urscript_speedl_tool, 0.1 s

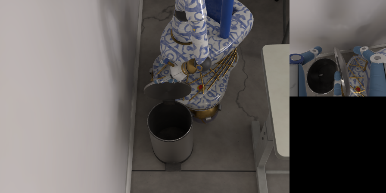R -81 1485 1014, -72 65 25, 54 30 79, 89, tips 0 -53 147, 45 26 147, -45 25 146. Camera 2138, -10 85 52, 99 11 0

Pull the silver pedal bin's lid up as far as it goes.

speedl(in_tool([0.060, 0.081, 0.017, -0.16, 0.11, 0.13]), a=5)
rq_move(96)
set_thumb([0.000, 0.000, 0.000])
set_index([0.000, 0.000, 0.000])
set_middle([0.000, 0.000, 0.000])
